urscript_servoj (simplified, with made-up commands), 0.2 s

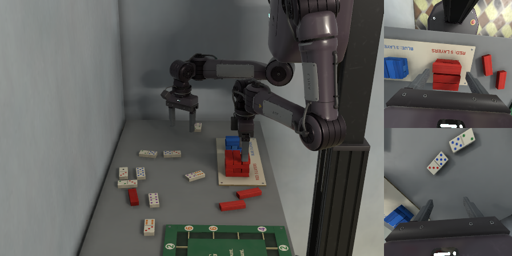R joints -5 -3 14 96 -52 -92 -20, 402 -241 76, 0 0 -100, 84 -54 0, 75. L joints -9 16 -61 109 -7 -91 70, 194 -31 84, 0 0 -100, 0 100 0, 90. Torso joints 858. Base. Camera 330 1409 813, 2 -91 -41, -100 -2 0
right: servoj([-0.0817, -0.0494, 0.2528, 1.6789, -0.9160, -1.6009, -0.3408])
right: rq_move(82)
left: servoj([-0.1580, 0.2831, -1.0637, 1.9088, -0.1284, -1.5861, 1.2147])
left: rq_move(47)
set_torso([0.858])
set_base([0.000, 0.000, 0.0000])

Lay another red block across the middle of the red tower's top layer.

right: servoj([-0.0813, -0.0452, 0.2493, 1.6745, -0.9142, -1.5965, -0.3386])
left: servoj([-0.2007, 0.2422, -0.8945, 1.9281, -0.3082, -1.6141, 1.2485])
set_torso([0.859])
set_base([0.000, 0.000, 0.0001])
